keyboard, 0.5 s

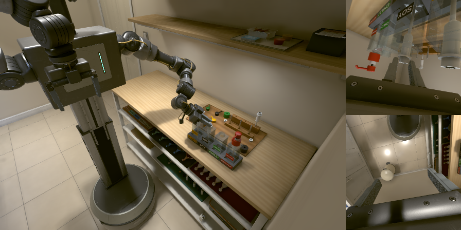R -310 309 492, 0 100 0, 75 0 66, 110. L 189 641 753, 81 57 -14, 16 0 99, 25. Base. Camera 819, -1 61 79, 100 2 0

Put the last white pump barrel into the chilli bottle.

L> d1 r20 s1 z9
